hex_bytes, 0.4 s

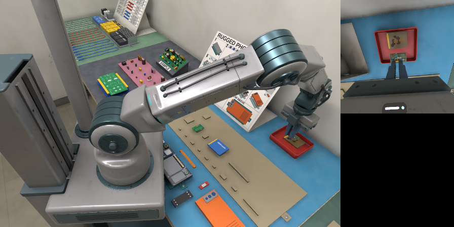R 458 648 591, -1 100 0, 52 0 -86, 8. Base. Camera 1523, 0 68 74, 100 0 0

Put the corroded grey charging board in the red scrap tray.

7F67F69A9800800800FF8800800800
